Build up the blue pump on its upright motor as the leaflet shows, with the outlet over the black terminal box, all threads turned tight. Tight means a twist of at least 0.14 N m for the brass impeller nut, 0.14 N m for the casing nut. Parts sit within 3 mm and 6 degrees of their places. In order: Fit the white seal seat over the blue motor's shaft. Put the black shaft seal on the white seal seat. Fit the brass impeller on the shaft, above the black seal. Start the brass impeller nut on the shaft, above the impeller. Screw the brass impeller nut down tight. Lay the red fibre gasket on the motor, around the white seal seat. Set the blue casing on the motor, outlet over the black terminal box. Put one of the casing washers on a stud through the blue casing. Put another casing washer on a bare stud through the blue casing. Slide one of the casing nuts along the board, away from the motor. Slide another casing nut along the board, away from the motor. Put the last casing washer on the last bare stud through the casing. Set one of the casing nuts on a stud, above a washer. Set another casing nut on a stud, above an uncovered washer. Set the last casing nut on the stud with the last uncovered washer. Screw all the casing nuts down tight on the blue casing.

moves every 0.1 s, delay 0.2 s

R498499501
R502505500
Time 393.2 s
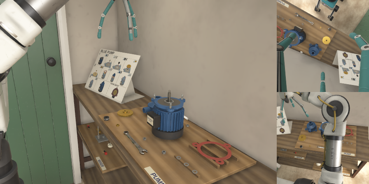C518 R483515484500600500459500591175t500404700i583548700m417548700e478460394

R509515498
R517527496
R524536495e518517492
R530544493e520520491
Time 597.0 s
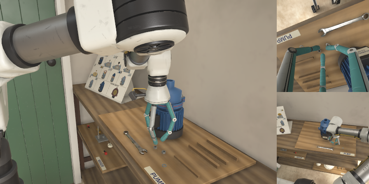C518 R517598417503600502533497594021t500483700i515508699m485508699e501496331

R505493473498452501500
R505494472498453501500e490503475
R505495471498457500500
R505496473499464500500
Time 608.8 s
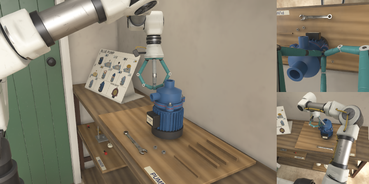C518 R517572462503599484506516599009t500489667i509506668m492507667e496481385

R499507503
R499510503
R499510502
R499510500
R498508500
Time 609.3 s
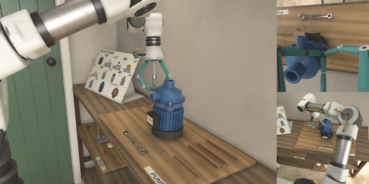C518 R517574462504599483506516598009t500489667i509506667m491507667e496482386

R498505500
hold
hold
Rt500504498i495497497m504496498
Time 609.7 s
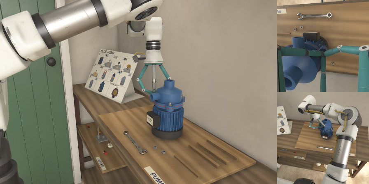C518 R517578462504599483506516598009t500489667i509506667m491507667e497484386

hold
hold
R499499501
R499500501t500503498i496497498m503497498
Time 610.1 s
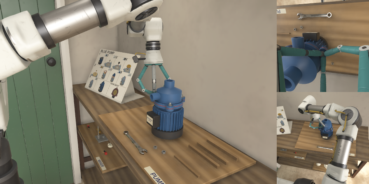C518 R517578462504599483506516598009t500489667i509506667m491507668e497484386

Rt500501499i499499499m502500499
Rt500499500i500501500m500501500
Ri501501500m499502500
Rt500498500i502501500m498502500
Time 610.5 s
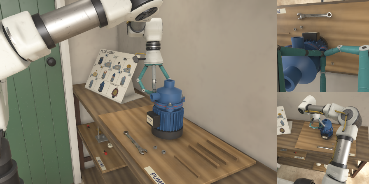C518 R517578462504599483506516598009t500489667i509506667m491506668e497484386

Rt500497500i503501500m497502500
Rt500494500i505503500m494503500
Ri505502500m495502500
Rm497500500
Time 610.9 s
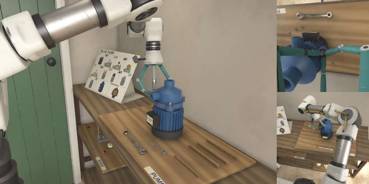C518 R517578462504599483506516598016t500486667i512507668m489508668e497485386

hold
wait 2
R499487500
R499474500501501500500e497490498
R501460502501504500500e492482499
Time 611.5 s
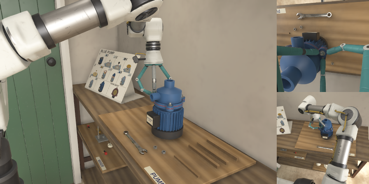C518 R517578462504599483506516598024t500482667i516509668m484509668e497485386

R506456507501510499500
R521466521503521497500
R536483535504533496500
R545507541505542496500e490526550
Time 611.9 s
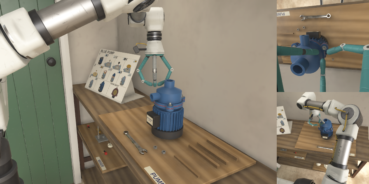C518 R518566463503599485511515598024t500482667i516509668m484509668e495479386

R544527541506548495500
R535544533507551495500
R526555524507552495500
R518564515506550497500e501540519
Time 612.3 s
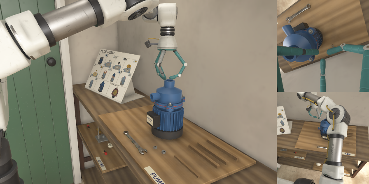C518 R533566477501599489556509582024t500482667i516509668m484509668e491486402

R512566510506547498500e502536514
R506561506505539498500
R503553503504530498500
R501542501503519499500
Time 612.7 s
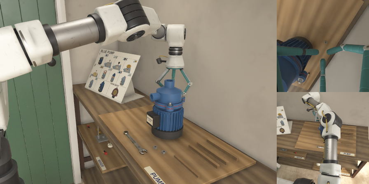C518 R541588484499600496594502533024t500482667i516509668m484509668e491500410

R500531500502512500500
R499517500
R498507500
hold
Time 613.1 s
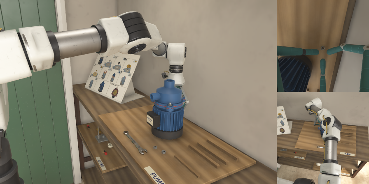C518 R542605485500600500600500504024t500482667i516509668m484509668e493509411

hold
hold
R498503500
R497507500499500499500
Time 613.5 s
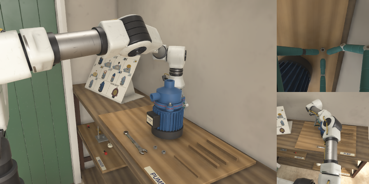C518 R542608485500600500600500502024t500482667i516509668m484509668e493510410

R497512500
R497514501
R498514500e497511506
R499513500
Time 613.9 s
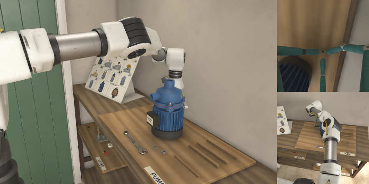C518 R542611485500600499600500502024t500482667i516509668m484509668e493511411

R499511500
R498509500
R498505500
hold
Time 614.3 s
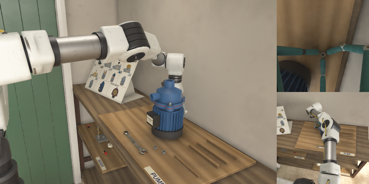C518 R542616485500600499600500502024t500482667i516509668m484509668e492514412

Rt500500501
Rt500502501i497499500m503498500
Rt500504501i496498500m504497500
Rt500504501i496497500m504497500
Rt500504501i496497500m505498500
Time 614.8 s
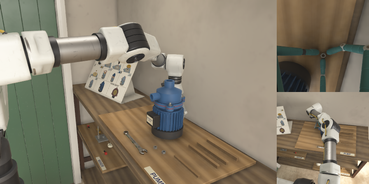C518 R542617485500600500600500502022t500483667i515509667m485509668e492515412

Rt500504501i496497500m505498500
Rt500504501i495498500m505498500
Rt500501500i498499499m502499499
Rt500502497i495498496m504497496
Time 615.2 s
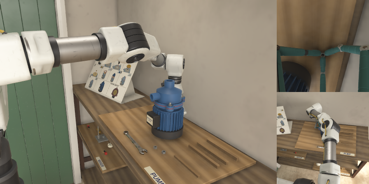C518 R542617485500600500600500502011t500488667i510506668m490506668e492515412

Rt500503497m505497496
hold
Rt500503499i496498498m504498498
hold
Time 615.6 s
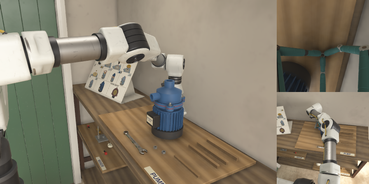C518 R542617485500600500600500502009t500488666i509505667m491505667e492515412

hold
R498493501
R498485502
R497472504500501500500
R495462505500502500500
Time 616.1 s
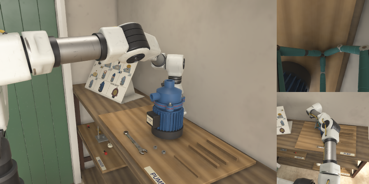C518 R542616485500600499600500502009t500488666i510505667m491505667e492515412

R494452506500504500500e495477503
R494443506500506500500e493472503
R495434503500508500500e492467501
R495428498500509500500e493464497
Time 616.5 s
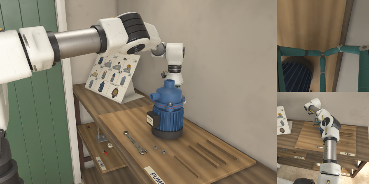C518 R541602487500600500600500499009t500488666i510505667m491505667e492508412

R498426490500510500500e495463490
R499427484500511500500e496463487
R501427480500512501500e495466485
R501427477500512500500e494466485
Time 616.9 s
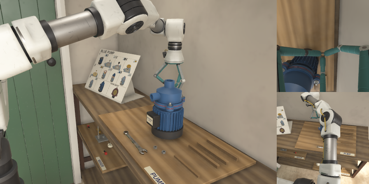C518 R540577486501600500599499487009t500488666i510505667m491505667e490494410

R501429475500513500500e493468485
R502431472499513500500e493472486
R503435467499513501500e494475483
R504448464500512501500e498478477
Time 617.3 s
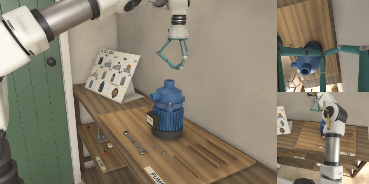C518 R541550478501600500596499472009t500488666i510505667m491505667e488479402

R505489468500512500500e506488473
R505533476499511500500e511502475
R504562486499510500500e515513482
R503568492500509500500e520522486
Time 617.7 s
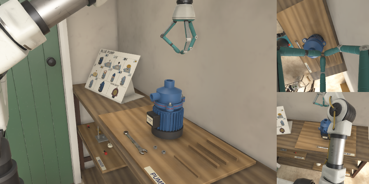C518 R543538465501600500590500457009t500488666i510505667m491505667e487469393

R501561495500508500500e519526487
R500552496500506500500
R500540497
R500530498
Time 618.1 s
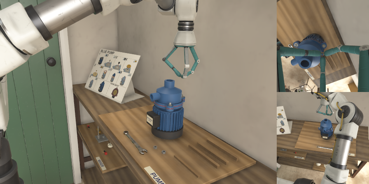C518 R545561462500600500585500447009t500488666i510505667m491505667e493475386

R499517498500501499500
hold
hold
hold
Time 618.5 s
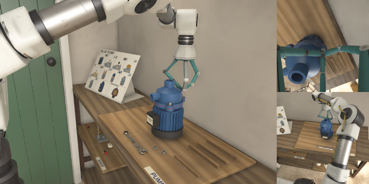C518 R545572461500600499584500445009t500488666i510505667m491505667e496481385

R499503501501500500500
R500507501501500501500
R500510500
R499510500
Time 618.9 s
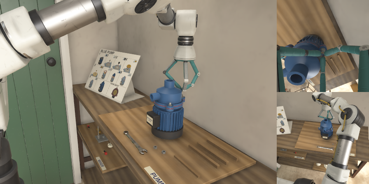C518 R545573461500600500583500445009t500488666i510505667m491505667e496481385

R498510500
R498508500
R499505501
hold
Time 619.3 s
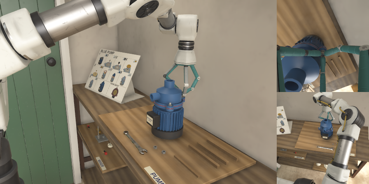C518 R546577461499600500583501445009t500488666i510505667m491505667e497483384

hold
hold
Rt500501500i498498499m502499499
Rt500499500i499500500m501500500
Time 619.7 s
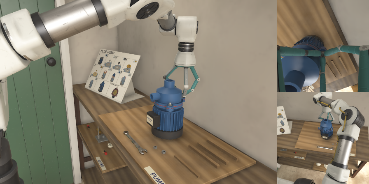C518 R546578461500600500583501445009t500488666i509505667m491505667e497484385

Ri501501500m499500500
Rt500499500i502501500m499501500
Rt500498500i502501500m498501500
Rt500497500i503502500m498502500
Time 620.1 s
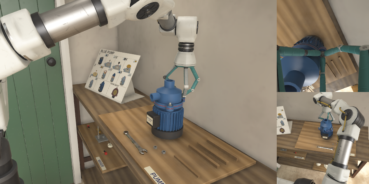C518 R546578461500600501583501445012t500487667i510506667m490505668e497484385

R498499500t500497500i504502500m497502500
Ri503502500m496502499
hold
Rt500499501m499501500
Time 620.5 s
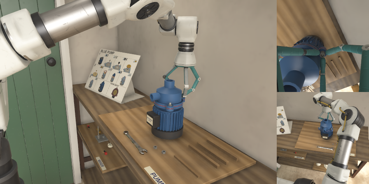C518 R546578461500600500584501445020t500484667i514508667m487508668e497484385

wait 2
R498486499e497494501
R496473498499499499500
R495456497500496499500
R492446495500491500500
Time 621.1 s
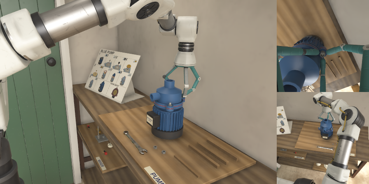C518 R546577461499600500583501445022t500482668i515508667m485509667e497483384

R491436490500483500500e492478487
R486435484499475500500e491476481
R474457469499468500500e495478460
R462486454500463500500e500484439
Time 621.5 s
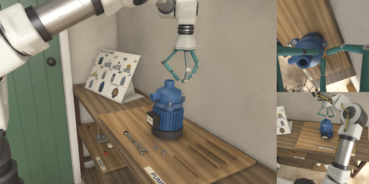C518 R544559459500600500589500454022t500482668i515508667m485509667e494475381

R455515444500459501500e503495427
R455530443500457501500
R456541447499456501500
R459547452499455501500e506523443
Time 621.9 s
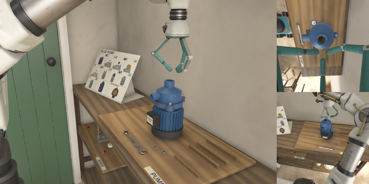C518 R533550444501600500600499497022t500482668i515508667m485509667e493468361

R464555459499456500500e507528455
R471563468499457500500e509531467
R483570483499460501500e515538485
R494571496499464501500e518539501
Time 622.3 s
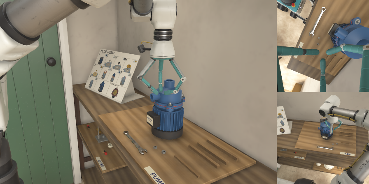C518 R518567426501600500586499551022t500482668i515508667m485509667e495474339

R501567504500471501500e517535510
R503558506500478500500
R502545505500486499500
R501533504500491499500
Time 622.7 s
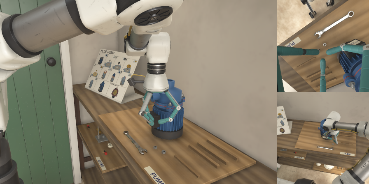C518 R515593422500600500554500584022t500482668i515508667m485509667e500487338

R501519503
hold
hold
hold
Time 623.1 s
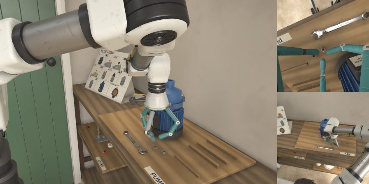C518 R516607423500600499541501591022t500482668i515508667m485509667e503495342

R498503500501501500500
R499507501
R499512501501502501500
R499514501500503500500
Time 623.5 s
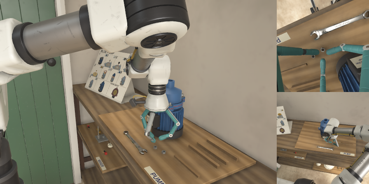C518 R516608423500600500542500591022t500482668i515508667m485509667e504495341

R498515500
R498514500e504514499
R498512500e503517497
R499509500e503518496
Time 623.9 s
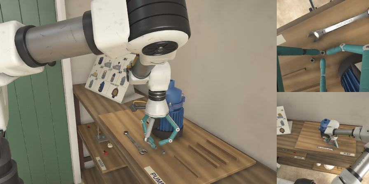C518 R516614423500600500544500590022t500482668i515508667m485509667e505498342

hold
R499501501
Rt500499501
hold
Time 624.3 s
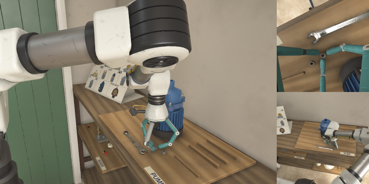C518 R516617423500600500544500590022t500483667i515508667m485509667e505503341

Rt500504501i496498500m504497500
hold
Rt500504501i496498500m504497500
Rt500504500i496498500m504498500
Rt500504500i496498500m504498500
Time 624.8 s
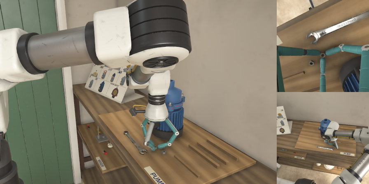C518 R516617423500600500544500590015t500486667i512507667m488507667e506503341

Rt500500501i499500500m501500500
Rt500501499i497498498m503498498
Rt500503498i495497496m505497496
Ri496497497m505497497
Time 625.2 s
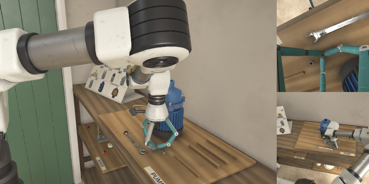C518 R516617424500600500544500590010t500488667i510506668m490506668e506503341

Ri496498498m504498498
Rt500502499
hold
hold
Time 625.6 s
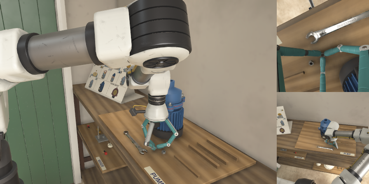C518 R516617424500600500544500590009t500489666i510505667m491505667e506504341

R499492500
R499483500
R499469501500499500500
R498459501499498500500
